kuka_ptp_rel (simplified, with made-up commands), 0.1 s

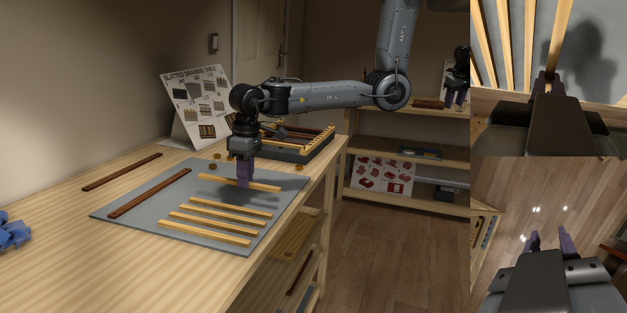R joints -14 8 10 114 -5 -83 3, 408 -377 143, 29 -20 -94, -10 -98 18, 40. L joints -2 -4 79 97 18 -93 -51, 82 613 70, 0 1 -100, 72 -70 -1, 16. Torso joints 668. Base. Camera -825 956 469, 89 -31 -32, -33 -94 0

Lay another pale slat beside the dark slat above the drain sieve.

R: PTP_REL {A1 0.06, A2 0.00, A3 0.04, A4 -0.02, A5 -0.02, A6 -0.02, A7 -0.03}
L: PTP_REL {A1 -1.12, A2 -1.19, A3 -3.25, A4 2.62, A5 0.74, A6 -1.15, A7 2.52}
L: GRIP(11.2)
